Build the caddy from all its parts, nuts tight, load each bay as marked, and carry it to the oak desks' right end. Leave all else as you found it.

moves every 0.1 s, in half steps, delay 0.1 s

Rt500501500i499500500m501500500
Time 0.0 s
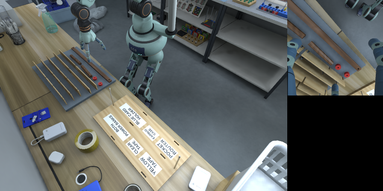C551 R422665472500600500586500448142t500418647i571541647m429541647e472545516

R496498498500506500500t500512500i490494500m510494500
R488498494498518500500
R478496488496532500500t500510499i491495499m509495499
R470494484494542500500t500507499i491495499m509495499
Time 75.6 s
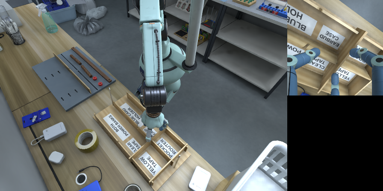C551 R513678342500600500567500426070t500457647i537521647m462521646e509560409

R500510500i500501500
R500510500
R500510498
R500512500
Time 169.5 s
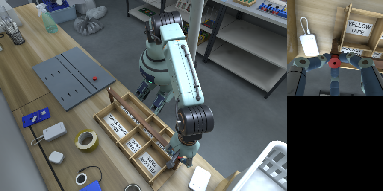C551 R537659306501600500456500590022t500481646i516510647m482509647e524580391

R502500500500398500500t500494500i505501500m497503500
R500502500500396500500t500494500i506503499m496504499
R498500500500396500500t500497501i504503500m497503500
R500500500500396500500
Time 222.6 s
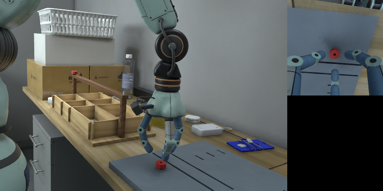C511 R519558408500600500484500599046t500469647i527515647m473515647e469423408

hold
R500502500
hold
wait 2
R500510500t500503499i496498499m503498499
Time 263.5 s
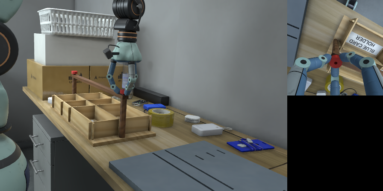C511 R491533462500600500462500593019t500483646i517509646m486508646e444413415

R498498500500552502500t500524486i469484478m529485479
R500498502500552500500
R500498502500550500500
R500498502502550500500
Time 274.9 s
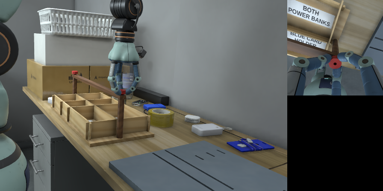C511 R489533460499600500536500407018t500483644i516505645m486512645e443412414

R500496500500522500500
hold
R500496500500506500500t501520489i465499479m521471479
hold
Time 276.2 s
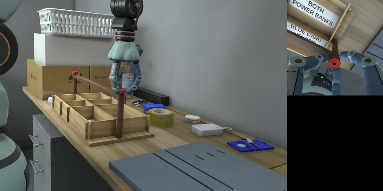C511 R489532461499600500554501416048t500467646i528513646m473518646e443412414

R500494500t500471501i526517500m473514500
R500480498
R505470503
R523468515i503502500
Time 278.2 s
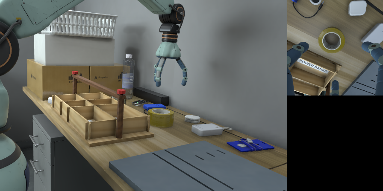C511 R528539512500600500550500414120t500432647i559534647m441534647e473448451

R493582509
R495562507
R497540505
R498520502
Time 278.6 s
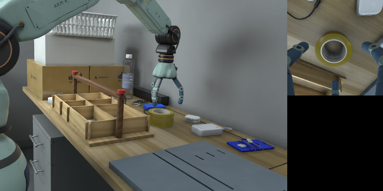C511 R527553514500600500550500413120t500432647i559534647m441534647e474454454

hold
hold
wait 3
R502502500
hold
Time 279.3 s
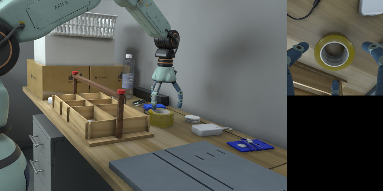C511 R527554514501600500550500413120t500432647i559534647m441534647e475454454

hold
hold
R498512500
R498524502
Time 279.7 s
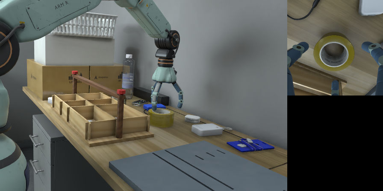C511 R527555514501600500550500413120t500432647i559534647m441534647e475454454

R498530502
R498530500500502502500
R498530500
R500528500500500500500
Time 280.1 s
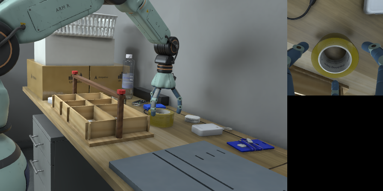C511 R526562514500600500549500413120t500432647i559534647m441534647e476458455

R500516500
hold
hold
Rt500511500i491495500m509495500
Rt500513500i489494500m511493500
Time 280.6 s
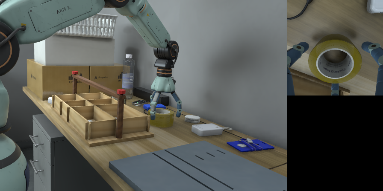C511 R526564514500600500550500413116t500434647i557533647m443533647e476459456

Ri489494500m510494500
Rt500506499
Rt500509498i495497500m506496500
Rt500511498i492496500m509494500
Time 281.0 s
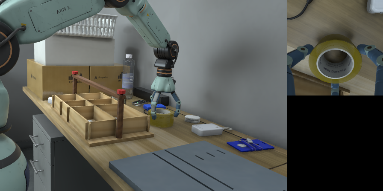C511 R526564514500600500550500413099t500443647i550529647m449529647e476459456

R500500500t500515497i489495499m512492499
Rt500518497i487493499m514490499
Rt500519497i487491499m516488499
Rt500519499i485488499m518485499
hold
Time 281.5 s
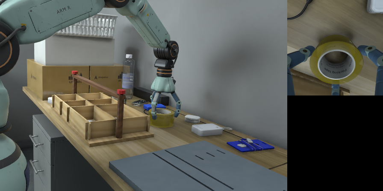C511 R526564514500600500550500413097t500447645i549530646m450531646e476459456

hold
R500482500
R500464500
R494454503500498500500
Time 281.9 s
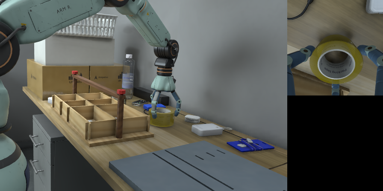C511 R526559514500600500550500413097t500446646i549530646m450530646e476457455

R487450508500496500500
R472448517500492500500
R458448527500488500500
R439446538498484498500
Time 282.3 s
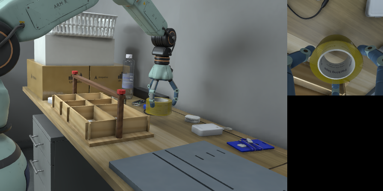C511 R521550518500600500555500416097t500446646i549530646m450530646e471451455

R428442546498480498500
R423440549500480500500
R421442551500480500500
R419450552500480500500
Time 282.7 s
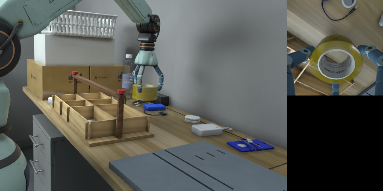C511 R504537528501600500566499425097t500446646i549530646m450530646e462445457

R417462552500480500500
R412476557500482498500
R408492557498482498500
R406500560498480500500
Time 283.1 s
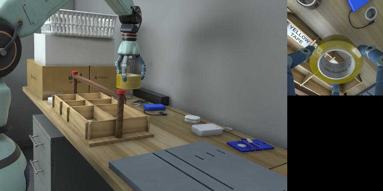C511 R483532541503600499578497437097t500446646i549530646m450530646e453445462

R410504557500478500500
R420506554500478500500
R430510546500480500500
R445510537500482500500
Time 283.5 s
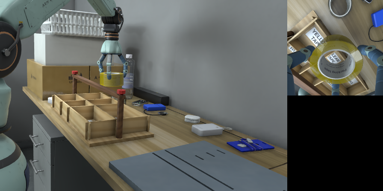C511 R468534551503600499586497449097t500446646i549530646m450530646e445450470

R461506525500486500500
R480502511500492500500
hold
hold
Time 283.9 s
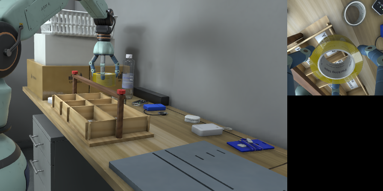C511 R462534555503600499589496455097t500446646i549530646m450530646e443453472

hold
R489510494507502503500
R476520488511504504500
R471522482511504504500
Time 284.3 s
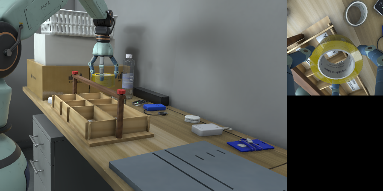C511 R459537553501600504588501453097t500446646i549530646m450530646e443449470

R469524483507502503500
R471528482
R473528484
R480528489
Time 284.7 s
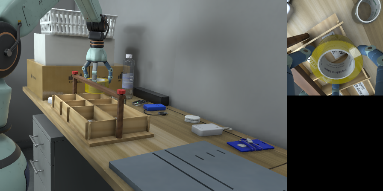C511 R453544550501600506588502452097t500446646i549530646m450530646e441445467

R489528494
R495530497
R498532498
R500528500
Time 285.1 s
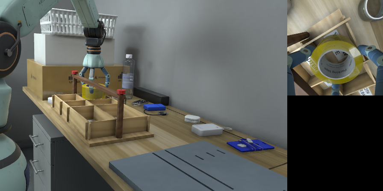C511 R452550549501600506588502452097t500446646i549530646m450530646e441447469

R500524500
R500520500
R500518500
R500510500
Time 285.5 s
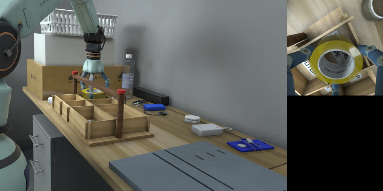C511 R452555549500600505588502452097t500446646i549530646m450530646e441449470

hold
hold
R500500500t500500501i499499500m502498500
Rt500499500i500500501m500500501
Rt500498500i502501500m498501500
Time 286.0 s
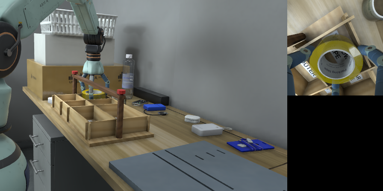C511 R452555549501600506588502452099t500444647i550530646m449530646e441449470

Rt500497499i503502500m497502500
Rt500494500i505502500m496502500
Ri503501500m499500500
Ri501500500
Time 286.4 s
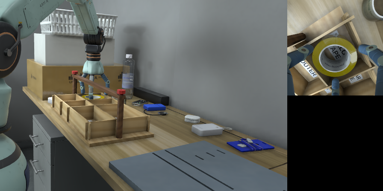C511 R452555549501600506588502452107t500440646i554532647m446532647e441449470

Ri499499500m500499500
hold
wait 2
R500486500
R500470500
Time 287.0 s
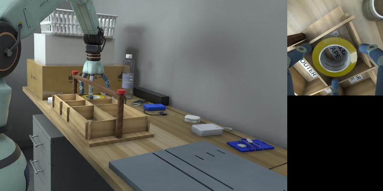C511 R452553549501600506588502452108t500438646i553531647m446531647e441449470

R498460498
R500460500
R507458505
R518458509
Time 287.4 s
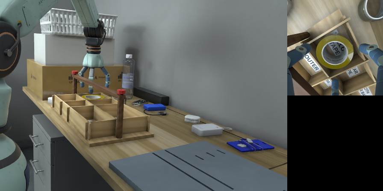C511 R452545550501600506588502452108t500438646i553531647m446531647e441445467

R531458517
R538456524
R536464521
R529474516
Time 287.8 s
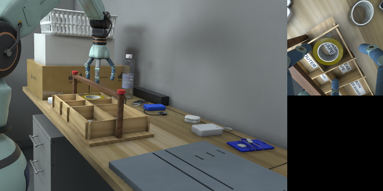C511 R460536554500600505588502452108t500438646i553531647m446531647e443447468

R516484510
hold
hold
hold
hold
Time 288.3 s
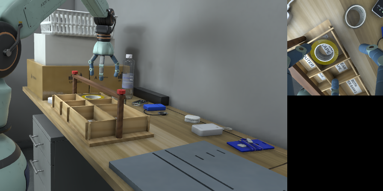C511 R461534555500600506588502452108t500438646i553531647m446531647e443449469

R513496490500502500500t500505500i496497500m504498500
R527492479
R546488468500504500500i496497500m504498500
R556490458498504500500t500502500i496498500m504497500
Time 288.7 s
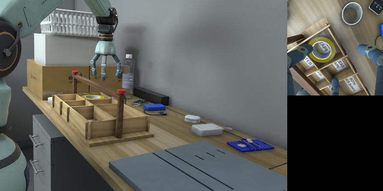C511 R468533550501600506587502450099t500443646i549528647m450529647e446446466

R569492448496504501500
R579496440496504501500t500502500
R585498438498504500500t500499500i499499500
R583498438498504500500t500507500i489493499m511494499
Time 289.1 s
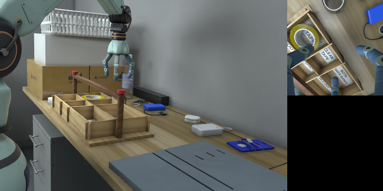C511 R483532539500600504586502448094t500444646i547527647m452527647e453442459

R583500438498504500500t500502500i500499500m501500500
R581502440496504501500t500510500i490494499m511494499
R572500446496504499500t500499500i505503500m495503500
R563498453t500498500
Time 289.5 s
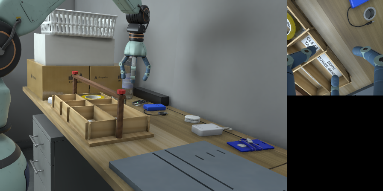C511 R502532525500600502584501445082t500449647i542524646m458524646e460440453

R549500464498502500500
R534500474498502500500
R518500487t500499500
R505500495
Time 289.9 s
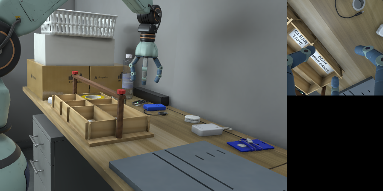C511 R509532520500600501583501445091t500446647i546527646m453527646e463440451

hold
hold
B501500501
B505504509
B514511524
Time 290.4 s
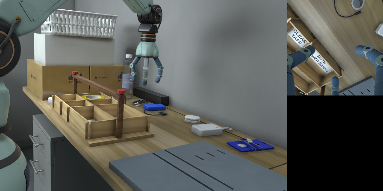C511 R508532520500600501583501445092t500446647i546527646m453527646e463440452

R501502504 B524519540
B533526554
B538531564
B540534569
